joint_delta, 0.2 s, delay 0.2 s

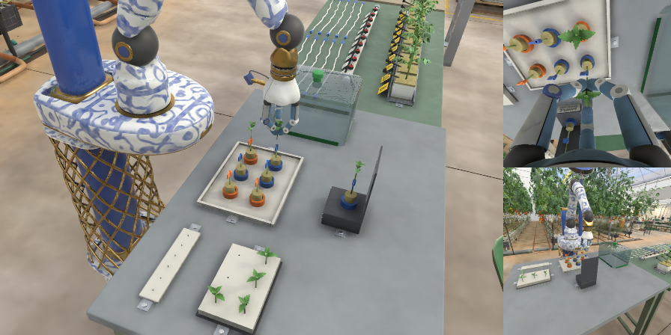R joints -7 19 1 121 -1 41 -47, 434 51 133, -1 -1 -100, 57 82 -1, 0, tips 0 -8 146, 7 3 146, -6 4 146. Torso joints 590. Base. Camera 726 -745 719, -32 69 -65, 90 43 3

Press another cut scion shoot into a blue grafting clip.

R502505501500502495497500t500503499i496498498m505497497 B500500500
